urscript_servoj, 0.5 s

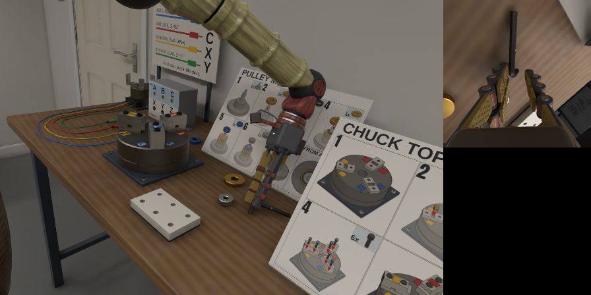R joints 50 61 13 46 -14 85 24, 425 -572 39, -45 16 -88, -85 -38 37, 24. Torso joints 253. Camera -149 -656 408, 87 28 -41, 35 -93 11
servoj([0.8708, 1.0680, 0.2351, 0.7963, -0.2436, 1.4812, 0.4251])
rq_move(208)
set_torso([0.253])

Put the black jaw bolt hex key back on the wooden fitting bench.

servoj([0.8439, 1.1064, 0.1862, 0.7325, -0.2311, 1.5583, 0.4307])
